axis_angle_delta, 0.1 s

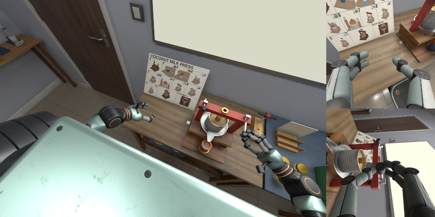R 431 -224 271, 53 85 0, 0 0 100, 14, tips 0 -16 144, 12 14 146, -12 16 146. L 401 239 202, 68 -32 -66, -45 -89 -4, 54, tips 0 36 146, 12 -35 147, -12 -35 147. Base. Camera 114 28 798, 48 21 -85, 41 -91 0

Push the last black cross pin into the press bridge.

right position: 0.1 0.0 -0.1; rotation: -0.09 0.80 -0.60 0.1; gripper: 0.0; thumb: 0.0 2.3 -1.2; index: 0.0 -2.0 -1.0; middle: 0.0 -2.1 -0.9
left position: 0.0 0.0 0.0; gripper: 5.4; thumb: 0.0 0.0 0.0; index: 0.0 0.0 0.0; middle: 0.0 0.0 0.0
base: 0.0 0.0 0.0
